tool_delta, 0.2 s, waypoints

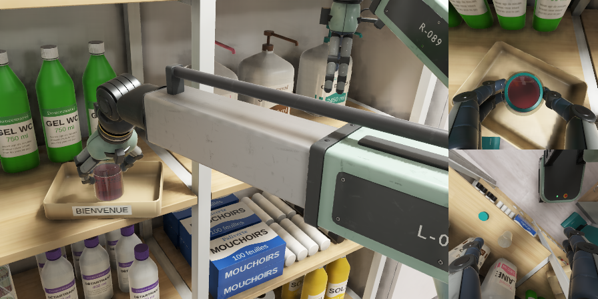R 242 263 852, 0 100 0, -23 0 -97, 126, tips 0 -75 146, 12 74 147, -12 74 147. L -222 441 733, -29 83 48, 86 0 51, 52, tips 0 35 145, 12 -33 146, -12 -35 147. Camera 507, 2 47 88, 100 -4 0

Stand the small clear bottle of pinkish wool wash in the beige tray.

R500500500500500500500 L498500501500500500485t500485496i500512498m500514498
